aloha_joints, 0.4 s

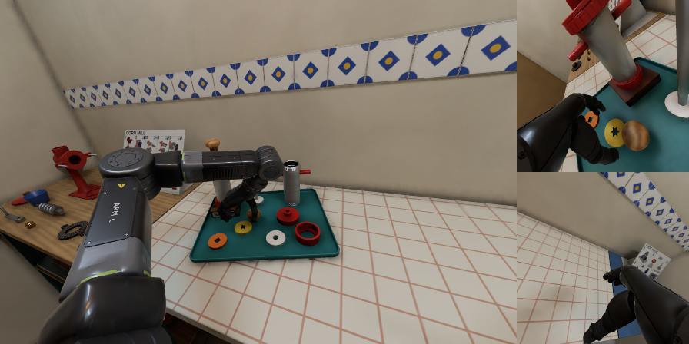R joints 117 43 -63 94 -103 104 -134, 527 -219 1140, 0 0 -100, 100 0 0, 96, tips 15 -12 123, 21 106 124, 4 106 125, -13 107 122, -28 104 102. L joints 138 66 -133 103 88 -116 155, 391 480 905, -1 1 -100, 60 -80 -1, 74, tips 15 -3 124, 24 -91 126, 6 -91 125, -10 -40 66, -22 -39 59. Torso joints 190. Head 47 21. Camera 137 69 1302, 58 68 -46, 72 -69 -11
[2.416, 1.160, -2.326, 1.802, 1.534, -2.017, 2.697, 0.77, 0.015, -0.003, 0.124, 0.024, -0.091, 0.126, 0.006, -0.091, 0.125, -0.010, -0.040, 0.066, -0.022, -0.039, 0.059, 2.040, 0.750, -1.102, 1.640, -1.797, 1.822, -2.338, 1.00, 0.015, -0.012, 0.123, 0.021, 0.106, 0.124, 0.004, 0.106, 0.125, -0.013, 0.107, 0.122, -0.028, 0.104, 0.102, 0.190, 0.813, 0.369]

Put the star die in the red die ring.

[2.416, 1.112, -2.366, 1.707, 1.660, -2.017, 2.845, 0.77, 0.015, -0.003, 0.124, 0.024, -0.091, 0.125, 0.006, -0.091, 0.125, -0.010, -0.040, 0.066, -0.021, -0.039, 0.059, 2.040, 0.750, -1.102, 1.640, -1.797, 1.822, -2.338, 1.00, 0.015, -0.012, 0.123, 0.021, 0.106, 0.124, 0.004, 0.106, 0.125, -0.013, 0.107, 0.122, -0.028, 0.104, 0.102, 0.190, 0.813, 0.369]
